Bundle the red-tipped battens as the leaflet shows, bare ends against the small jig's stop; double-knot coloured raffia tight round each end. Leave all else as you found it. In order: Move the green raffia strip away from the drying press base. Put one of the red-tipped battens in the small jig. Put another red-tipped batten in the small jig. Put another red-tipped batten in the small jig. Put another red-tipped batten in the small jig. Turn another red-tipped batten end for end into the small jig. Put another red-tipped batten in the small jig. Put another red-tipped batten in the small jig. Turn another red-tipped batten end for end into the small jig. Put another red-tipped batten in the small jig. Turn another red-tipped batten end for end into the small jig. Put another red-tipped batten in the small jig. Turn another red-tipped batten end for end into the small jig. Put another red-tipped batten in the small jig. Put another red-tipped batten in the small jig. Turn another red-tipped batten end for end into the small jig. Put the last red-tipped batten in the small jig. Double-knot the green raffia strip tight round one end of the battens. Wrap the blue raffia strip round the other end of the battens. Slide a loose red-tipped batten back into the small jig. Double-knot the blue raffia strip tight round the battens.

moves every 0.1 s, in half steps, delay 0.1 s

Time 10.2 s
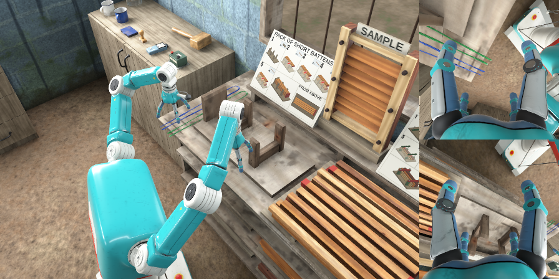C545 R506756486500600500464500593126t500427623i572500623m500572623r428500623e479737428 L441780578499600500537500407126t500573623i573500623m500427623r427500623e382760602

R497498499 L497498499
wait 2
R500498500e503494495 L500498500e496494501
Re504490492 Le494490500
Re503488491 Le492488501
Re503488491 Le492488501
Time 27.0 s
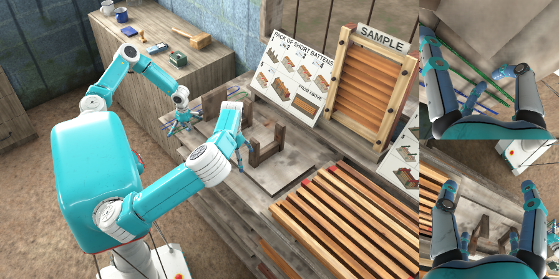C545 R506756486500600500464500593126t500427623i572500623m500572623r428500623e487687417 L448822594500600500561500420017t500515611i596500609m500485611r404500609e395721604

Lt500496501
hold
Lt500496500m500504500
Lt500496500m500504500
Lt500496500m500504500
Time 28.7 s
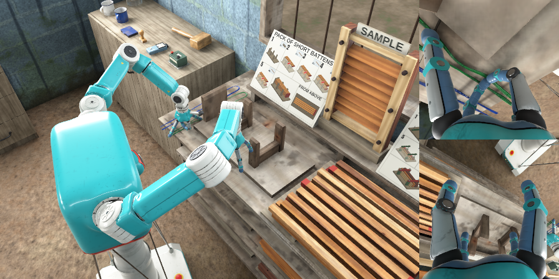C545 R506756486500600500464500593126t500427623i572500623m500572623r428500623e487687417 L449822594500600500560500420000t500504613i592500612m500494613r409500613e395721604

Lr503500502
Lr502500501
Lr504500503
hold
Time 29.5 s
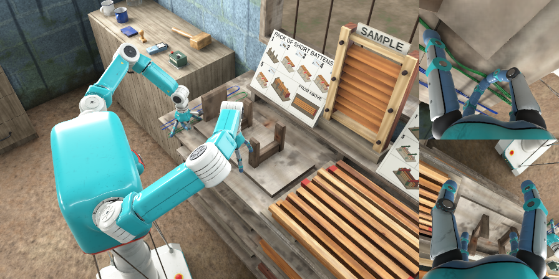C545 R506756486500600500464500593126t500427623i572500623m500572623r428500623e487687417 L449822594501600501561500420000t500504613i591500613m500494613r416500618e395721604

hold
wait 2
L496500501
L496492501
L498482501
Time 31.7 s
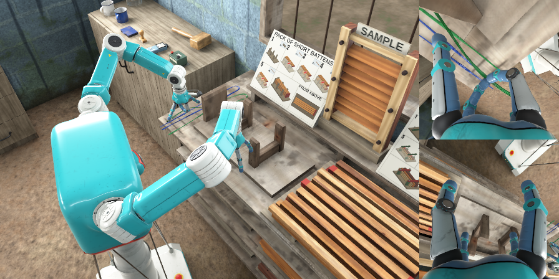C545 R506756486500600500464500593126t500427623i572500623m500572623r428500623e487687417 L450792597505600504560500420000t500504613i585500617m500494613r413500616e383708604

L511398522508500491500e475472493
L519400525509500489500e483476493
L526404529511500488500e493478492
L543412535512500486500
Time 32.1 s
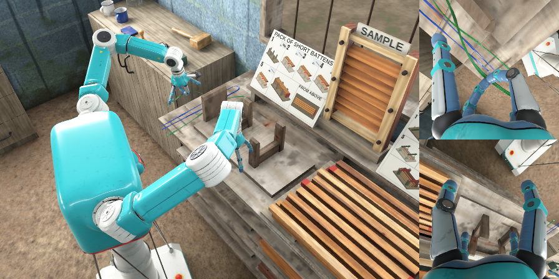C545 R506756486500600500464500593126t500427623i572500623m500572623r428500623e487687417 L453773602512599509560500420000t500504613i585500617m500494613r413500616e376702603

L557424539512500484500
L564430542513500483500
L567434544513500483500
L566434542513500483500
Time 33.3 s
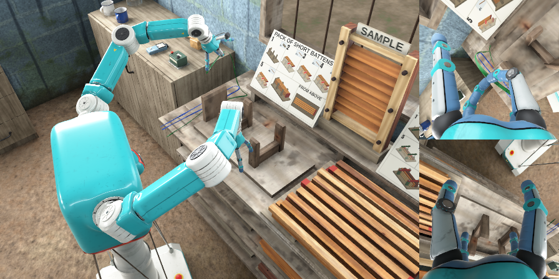C545 R506756486500600500464500593126t500427623i572500623m500572623r428500623e487687417 L496732616542585532560500420000t500504613i585500617m500494613r413500616e404693592

L537514412495500504500
L501536424490500514500
L463556438483500520500
L440564450480500523500e483504514
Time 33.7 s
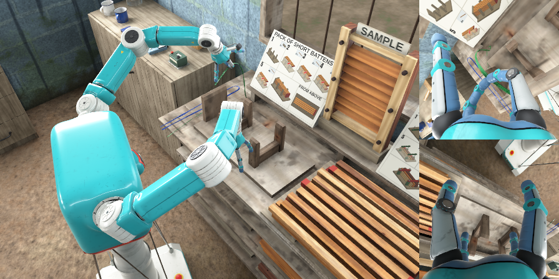C545 R506756486500600500464500593126t500427623i572500623m500572623r428500623e487687417 L505737596537588529560500420000t500504613i585500617m500494613r413500616e413693586

L433564456481500525500
L435564456481500525500
L436568458481500525500
L437568460484500522500
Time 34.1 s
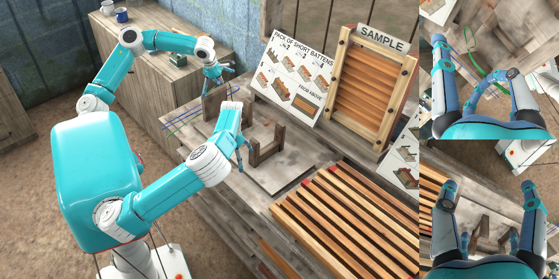C545 R506756486500600500464500593126t500427623i572500623m500572623r428500623e487687417 L492752586520597516561500420000t500504613i585500617m500494613r413500616e409695590

L437570460485500518500
L440572458489500512500
L441576460492500509500
L443578461494500508500e491516511
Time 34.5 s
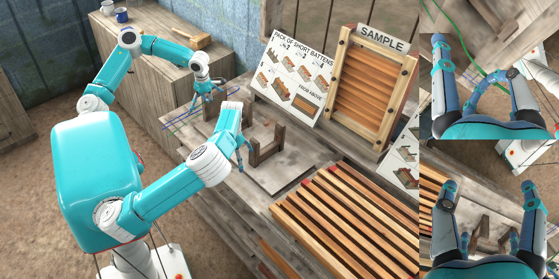C545 R506756486500600500464500593126t500427623i572500623m500572623r428500623e487687417 L478768577507600506561500420000t500504613i585500617m500494613r413500616e406699594

L446578463496500506500
L445578461496500506500
L445578461496500506500
L448578462
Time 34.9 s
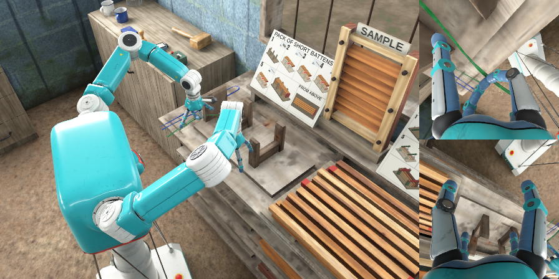C545 R506756486500600500464500593126t500427623i572500623m500572623r428500623e487687417 L467783569503600502560500420000t500504613i585500617m500494613r413500616e404704597

L448580462
L448580462
L452576463e519532500
L463560470e518526498
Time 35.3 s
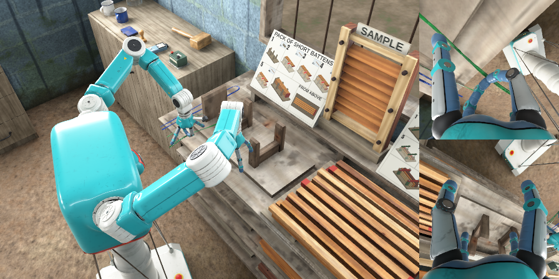C545 R506756486500600500464500593126t500427623i572500623m500572623r428500623e487687417 L454803560500600501560501420000t500504613i585500617m500494613r413500616e406711598

L472542478
L484520488
hold
hold
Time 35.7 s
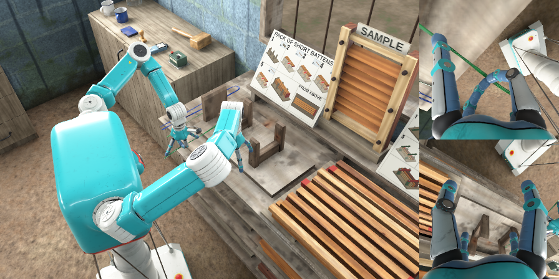C545 R506756486500600500464500593126t500427623i572500623m500572623r428500623e487687417 L448814555500600501560500420000t500504613i585500617m500494613r413500616e409716598

hold
L500498500i501500499
Lt500500497i504500497m500503496r497500498
L497498499t500510498m500493498r493500495
Lt500517499i510500492m500485498r494500495
Lt500517501i508500494m500484500
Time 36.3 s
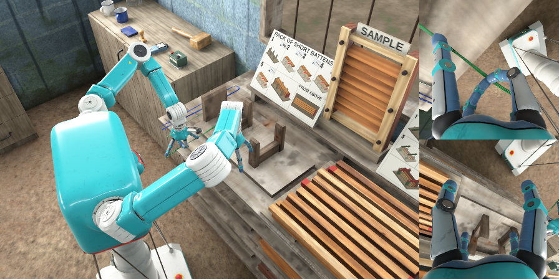C545 R506756486500600500464500593126t500427623i572500623m500572623r428500623e487687417 L448814555500600501560500420000t500506612i586500617m500494611r411500615e409716598

Lt500510500r497500497
hold
Li503500497m500498500
Li503500497
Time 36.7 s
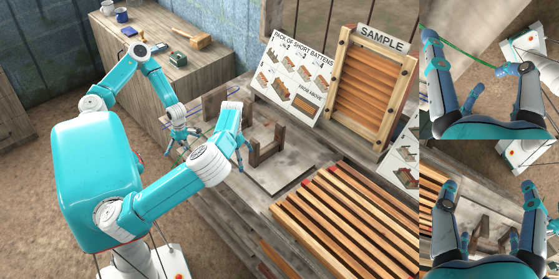C545 R506756486500600500464500593126t500427623i572500623m500572623r428500623e487687417 L448814555500600501560500420029t500522612i593500611m500479611r410500614e409716598

Li503500497
Li502500498
hold
hold
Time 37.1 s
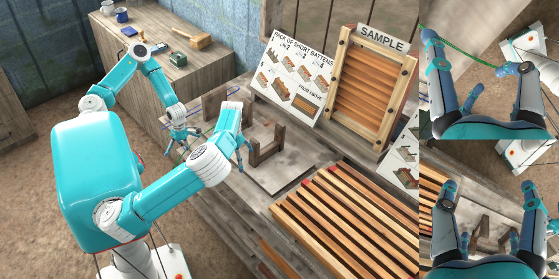C545 R506756486500600500464500593126t500427623i572500623m500572623r428500623e487687417 L448814555500600501560500420030t500522611i593500612m500478611r410500614e409716598

Li502500498
Li502500498
Li502500498
hold
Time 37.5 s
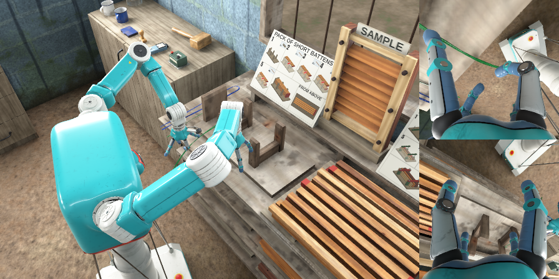C545 R506756486500600500464500593126t500427623i572500623m500572623r428500623e487687417 L448814555500600501560500420030t500522611i591500613m500478611r410500614e409716598

hold
L499456509t500505500m500495500
L497414518t500511502m500486505
L494398521t500515508m500482511
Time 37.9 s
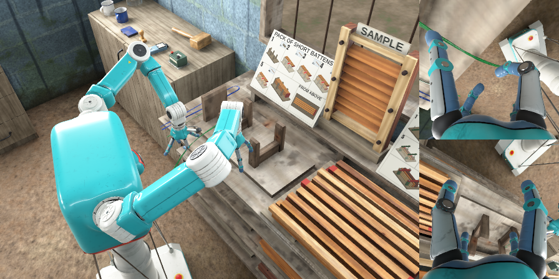C545 R506756486500600500464500593126t500427623i572500623m500572623r428500623e487687417 L448810556500600501560500420032t500523611i590500614m500478611r410500614e407714598

L491402524t500522511m500475511e443448506
L490406535t500524509m500476507
L484410543
L480412548
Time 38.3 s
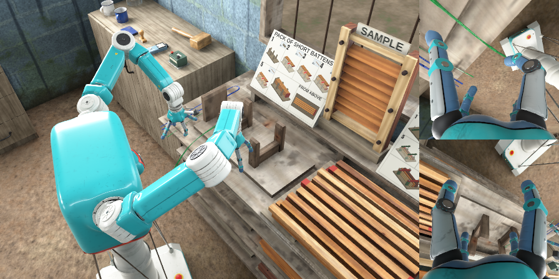C545 R506756486500600500464500593126t500427623i572500623m500572623r428500623e487687417 L447789562501600501560500420080t500546622i590500614m500453623r410500614e394703600

L481414550m500496500
L481414552t500502499
L482422550
L488452529
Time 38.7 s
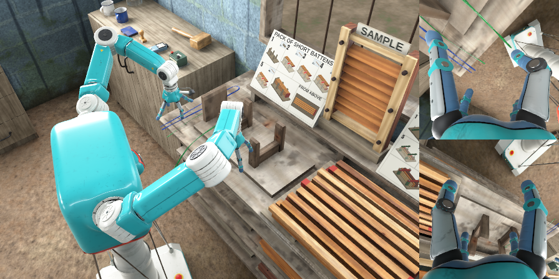C545 R506756486500600500464500593126t500427623i572500623m500572623r428500623e487687417 L443771573501600501560500420098t500555623i590500614m500444623r410500614e378699602

L494482508t500501500
hold
L500498500
hold
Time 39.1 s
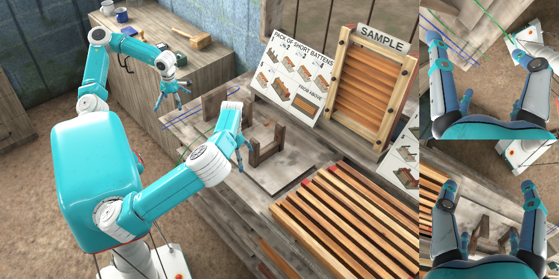C545 R506756486500600500464500593126t500427623i572500623m500572623r428500623e487687417 L442765577501600501560500420100t500557623i590500614m500443623r410500614e374699602

B500500495
L499498498498500501500 B500500486
B500500474
B500499463
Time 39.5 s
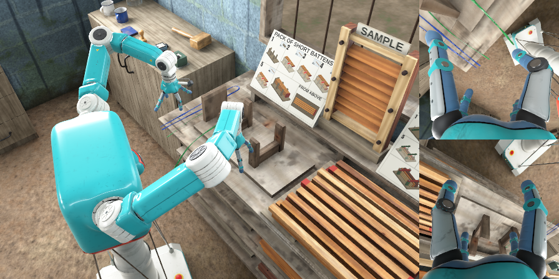C545 R506756485500600500465500594126t500427623i572500623m500572623r428500623e487687416 L443765577500600500559500419100t500557623i590500614m500443623r410500614e376699602

B500498455
R501498497 L502498499 B500497448
B500495441
R499498498 B500494434
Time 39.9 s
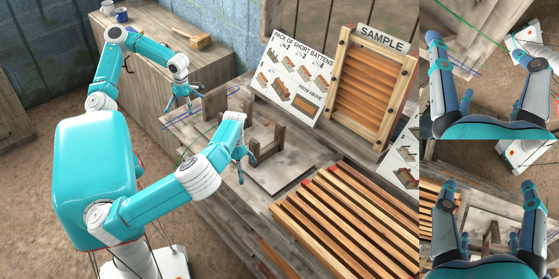C545 R508755470500600500478500597126t500427623i572500623m500572623r428500623e480687405 L457765570500600500549500413100t500557623i590500614m500443623r410500614e394699604

L499498498 B500491430
B500489426
R499498498 B501487423
B502484421
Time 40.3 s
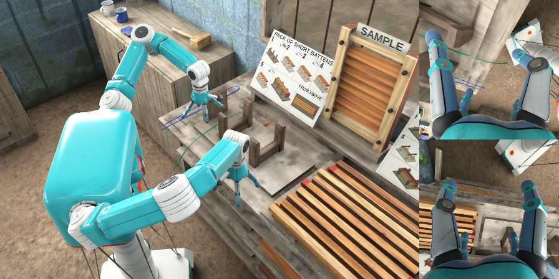C545 R507756447500600500498500600126t500427623i572500623m500572623r428500623e466687389 L478765555500600500530500404100t500557623i590500614m500443623r410500614e423699601

L501498497 B502482424
B502480429
B502477434
B501474438
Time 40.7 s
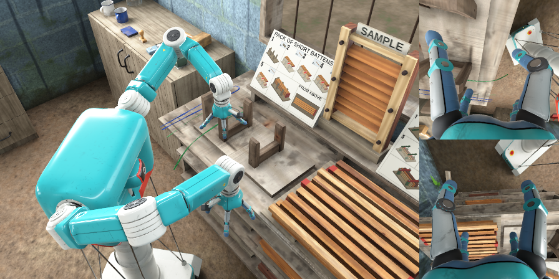C545 R500756421500600500523500597126t500427623i572500623m500572623r428500623e446687374 L499765532500600500505500400100t500557623i590500614m500443623r410500614e457699590

B501472445
B501470449
B501468457
B500465468
